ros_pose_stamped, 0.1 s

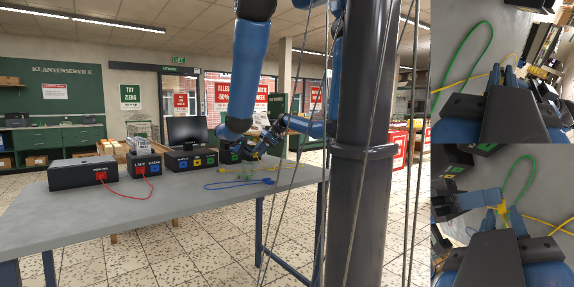R 485 -130 87, 33 54 -77, 0 -82 -57, 32. L 523 -116 80, -1 -82 -57, 0 -57 82, 12. Base. Camera -466 649 320, 87 -48 -15, -48 -87 -1
right_pose: {position: {x: 0.4846, y: -0.1300, z: 0.0874}, orientation: {x: -0.940, y: 0.051, z: -0.160, w: 0.297}}
right_gripper: {position: 0.0319}
left_pose: {position: {x: 0.5232, y: -0.1158, z: 0.0802}, orientation: {x: 0.887, y: -0.001, z: -0.003, w: 0.462}}
left_gripper: {position: 0.0118}
base: {forward: 0.0000, left: 0.0000, turn_left: 0.000}

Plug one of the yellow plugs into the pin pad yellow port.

right_pose: {position: {x: 0.4875, y: -0.1257, z: 0.0812}, orientation: {x: -0.942, y: 0.053, z: -0.155, w: 0.294}}
left_pose: {position: {x: 0.5232, y: -0.1157, z: 0.0801}, orientation: {x: 0.887, y: 0.000, z: -0.003, w: 0.462}}
left_gripper: {position: 0.0000}
base: {forward: 0.0000, left: -0.0002, turn_left: 0.000}
